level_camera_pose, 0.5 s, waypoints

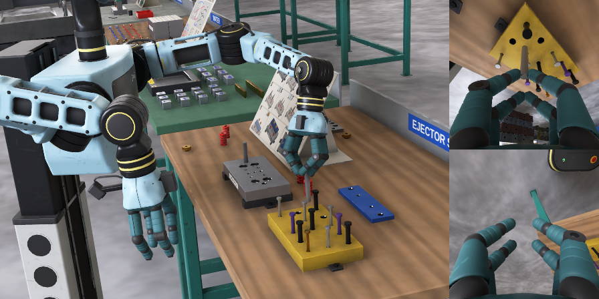R -148 501 957, 14 99 -1, 11 -1 99, 22, tips 19 -19 131, 19 19 131, -19 19 131, -19 -20 131. L 132 551 1357, -18 94 -28, 84 -1 -55, 6, tips 19 11 130, 19 -11 130, -19 -5 128, -19 7 128. Base. Camera 1521, -3 34 94, 100 8 0
R463625489514599499511499599022t500500500i500500500m500500500r500500500 L533638589482594472584499445006t500500500i500500500m500500500r500500500 B500500500

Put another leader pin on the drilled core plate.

R463625489514599499511500599022 L511633621476594475573500432000t500491497i500514494m500509496r500491496
